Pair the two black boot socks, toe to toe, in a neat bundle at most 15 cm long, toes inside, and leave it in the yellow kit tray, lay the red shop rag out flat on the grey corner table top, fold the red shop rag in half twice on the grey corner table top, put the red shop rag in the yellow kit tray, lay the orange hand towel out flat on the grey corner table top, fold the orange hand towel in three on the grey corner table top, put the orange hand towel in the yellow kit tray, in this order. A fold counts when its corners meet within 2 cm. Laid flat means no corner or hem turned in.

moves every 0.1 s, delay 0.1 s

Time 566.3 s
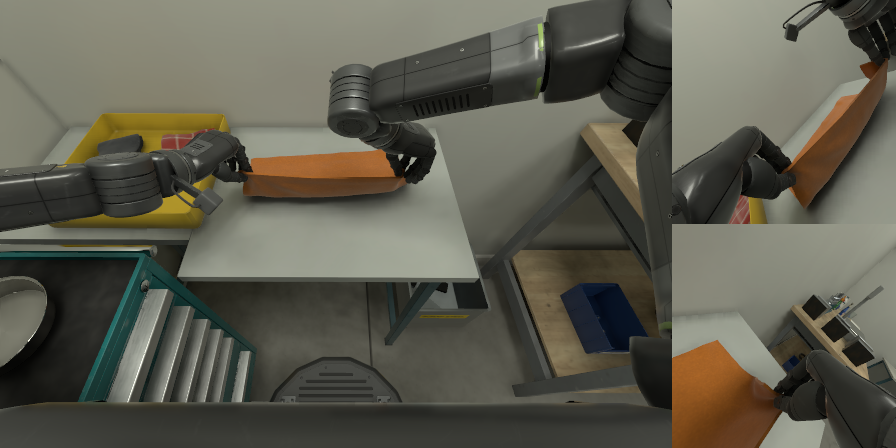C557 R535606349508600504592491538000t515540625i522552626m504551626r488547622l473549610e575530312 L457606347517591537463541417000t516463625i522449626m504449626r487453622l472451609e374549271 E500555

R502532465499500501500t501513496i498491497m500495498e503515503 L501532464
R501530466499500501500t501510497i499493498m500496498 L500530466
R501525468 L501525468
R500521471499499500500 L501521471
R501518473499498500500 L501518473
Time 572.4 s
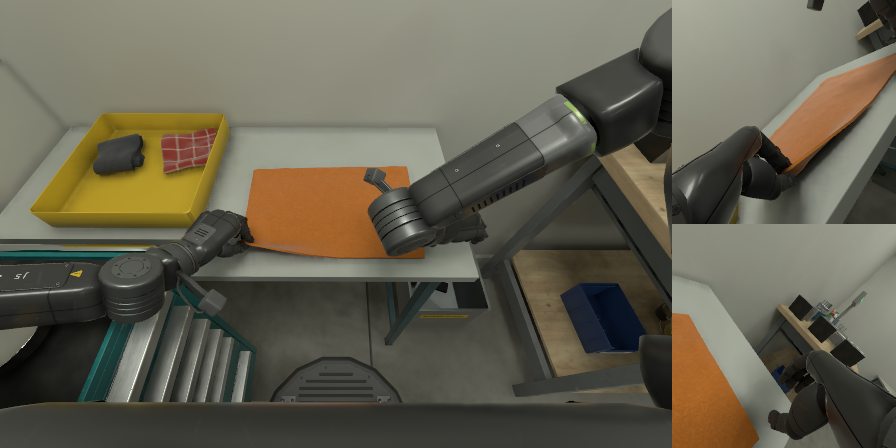C557 R555619322523597512585474545040t515520625i521574626m504574625r487574622l472577609e583533311 L457627322517591537463541417001t515463625i521448626m504446625r487447622l471447610e370561261 E500555

Lt500513499i500483499m500487500l501488500
Lt500507500i500489499r500492499l501493499
Li500495499
hold
Li500501500
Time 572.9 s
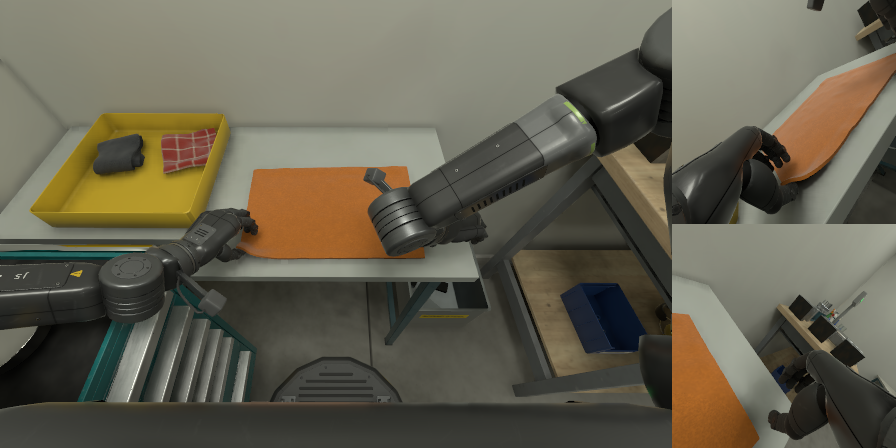C557 R555619322523597512585475545040t515520625i521574626m504574625r487574622l472577609e583533311 L457627322517591537463541417029t515475624i521431625m504431625r487431621l472430609e370561261 E500555

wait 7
R501498501500497500500 L500500499498501501500
R502497502500494500500 L498500497496503503500
R504495504500489500500 L496501494492505505500
R505493505501485500500 L494501490489506506500
R505491506501481500500 L492501487489506505500
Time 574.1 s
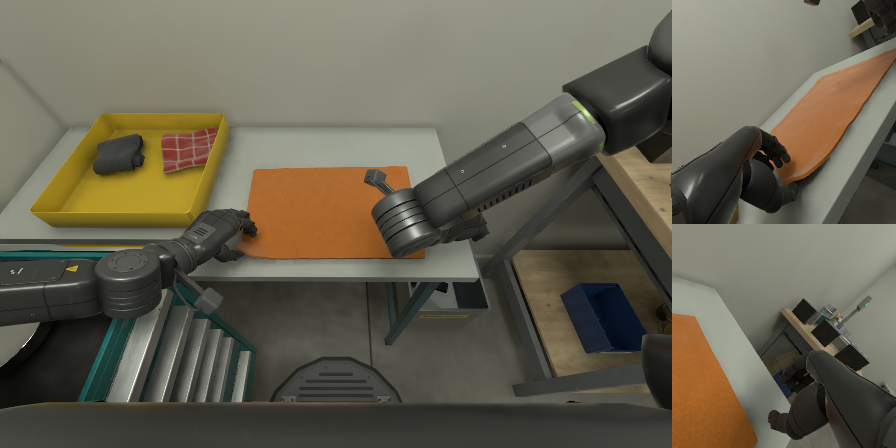C557 R555619323522597513582474551040t515520625i521574626m504574625r487574622l472577609e585532310 L456628321515594532459535416029t515475624i521432625m504431625r487431621l472430609e370560260 E500555

R505491506500480500500 L490499484492506503500
R505491507500480500500e529495486 L490494484498505501500
R506491507500480500500e535501483 L490488486502505499500
R506491507500479500500e539505480 L490481492505506497500
R506491507500479500500e538504477 L488475500505508497500
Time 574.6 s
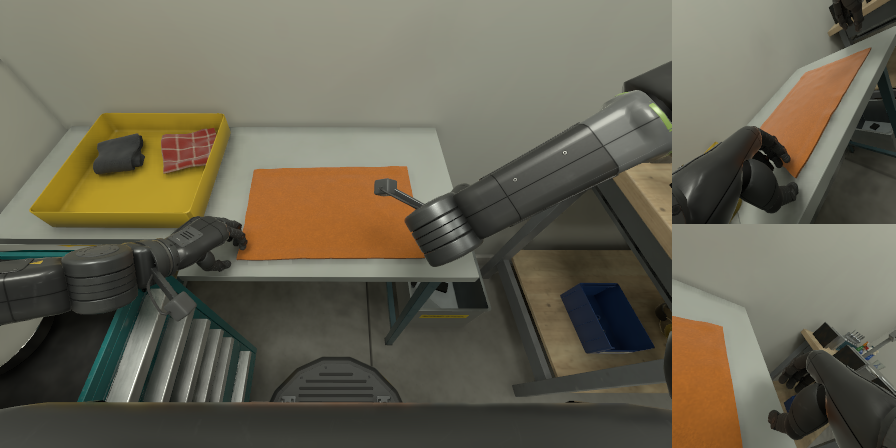C557 R557615326517597519562474574040t515520625i521574626m504574625r487574622l472577609e596528304 L451627314513597522450525417028t515475624i521432625m504431625r487431621l472430609e367556251 E500555

R506492507500481501500e536505475 L485475508503508498500
R505493506500484501500e534506475 L482478515500506500500
R505493506501484501500e533508473 L480480519498505502500
R505493507501483500500e535509470 L481483519497505502500
R505492508500481500500e536511465 L484486516497505502500
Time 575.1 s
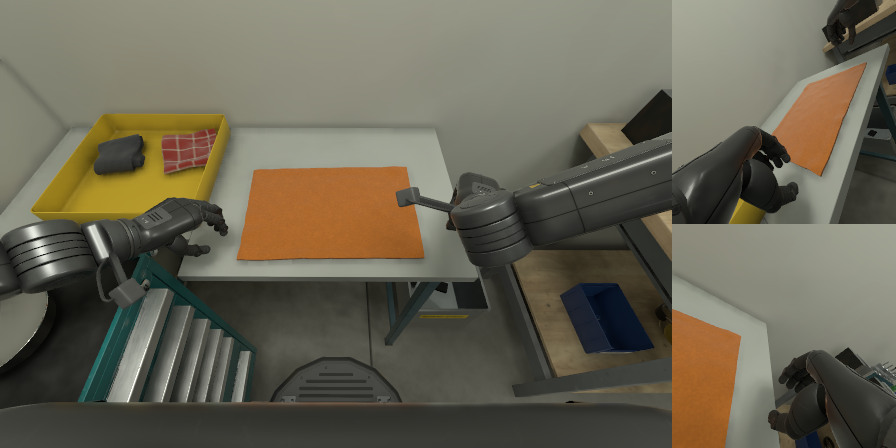C557 R559611330510597523537475590040t515520625i521574626m504574625r487574622l472577609e612531293 L443616318517596523442529424028t515475624i521432625m504431625r487431621l472430609e365554239 E500555

R505493508500480500500e537516461 L490491510
R505495508500479501500e534517459 L496495504
R505498508500479501500e528520461 L500498500
R504498510500479501500e523519464
R504500510500480500500e520517468
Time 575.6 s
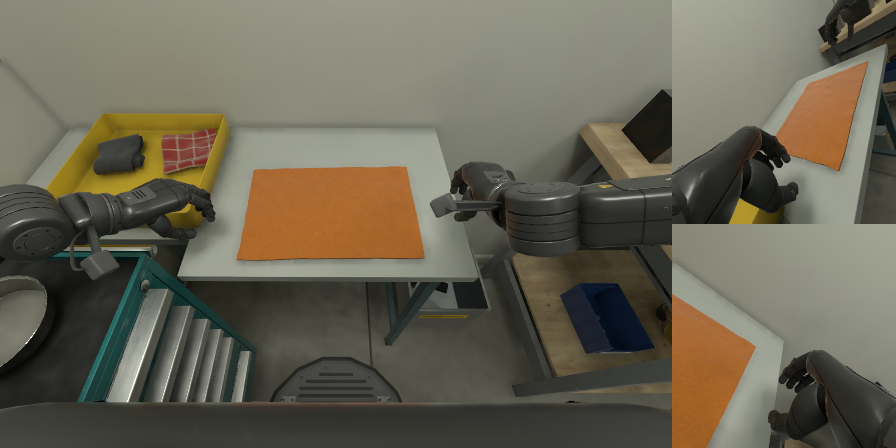C557 R560609334502597525506475597040t515520625i521574626m504574625r487574622l472577609e628537276 L438612322517597520438526426028t515475624i521432625m504431625r487431621l472430609e365554238 E500555

R504500510500480500500e515515472
R504499509500480500500e512513475
R504500509500479501500e509512478
R504499509500479501500e506509483
R503499510501480501500e504505489
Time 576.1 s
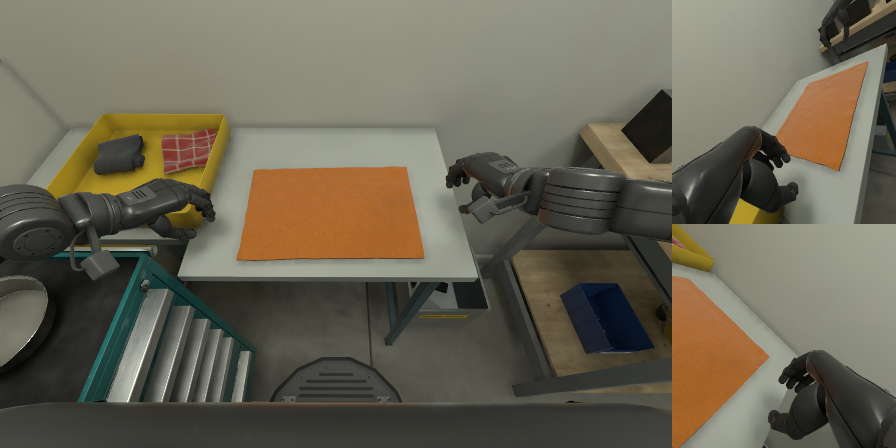C557 R562609338494597524473475593040t515520625i521574626m504574625r487574622l472577609e635544263 L438612322517597520438526426028t515475624i521432625m504431625r487431621l472430609e365554239 E500555

R503499509501481500500e501501495
R503500508500483500500e501499497
R503500506500487500500e499499501
R501499505500491501500e500499500
hold
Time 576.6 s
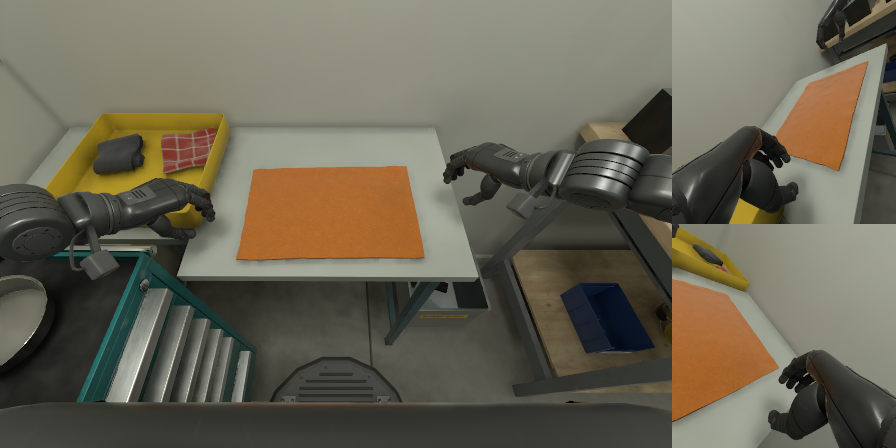C557 R563609342486597521448475581040t515520625i521574626m504574625r487574622l472577609e636545260 L438612322517597520438526426028t515475624i521432625m504431625r487431621l472430609e365554238 E500555

hold
hold
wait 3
L500500501
R500500501 L499500501
L499500501
